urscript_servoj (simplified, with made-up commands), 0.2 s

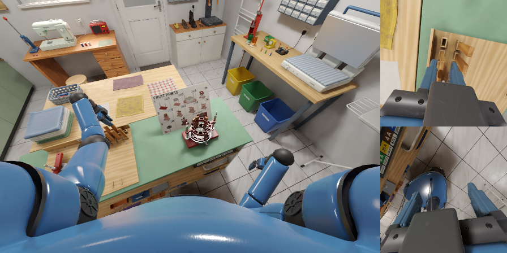R joints 40 -9 121 0 -112 -20, 300 -399 950, 0 0 -100, -34 -94 0, 94. L joints 36 47 52 10 -101 -102, 586 537 1022, 6 -17 -98, -92 -38 1, 28. Torso joints 790. Base. Camera 101 2 1704, 56 1 -83, 1 -100 0
right: servoj([0.6974, -0.1603, 2.1108, 0.0004, -1.9534, -0.3482])
right: rq_move(0)
left: servoj([0.6285, 0.8130, 0.9084, 0.1773, -1.7655, -1.7754])
left: rq_move(180)
set_torso([0.790])
set_base([0.000, 0.000, 0.0000])

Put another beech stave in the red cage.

left: servoj([0.6337, 0.8209, 0.8269, 0.1701, -1.6875, -1.7951])
